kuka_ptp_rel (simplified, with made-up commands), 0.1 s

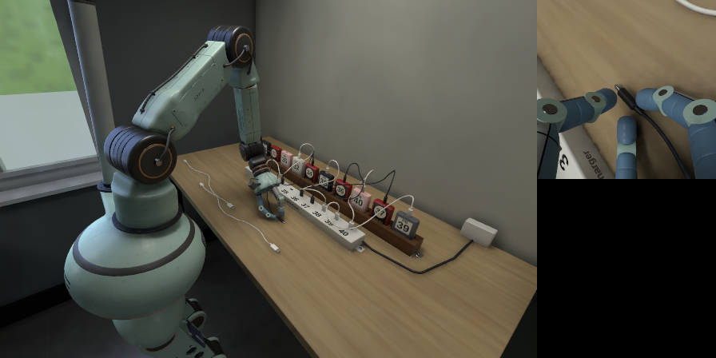R joints -17 43 122 -64 50 -12, 369 -55 24, -1 -71 -71, 0 71 -71, 20, tips 0 -18 147, 16 9 146, -15 9 146. Torso joints 314. Base. Camera -100 -619 556, 53 71 -48, 81 -58 3

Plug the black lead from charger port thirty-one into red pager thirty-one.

PTP_REL {A1 -0.04, A2 0.17, A3 -0.01, A4 -0.11, A5 -0.05, A6 0.22}
GRIP(20.4)
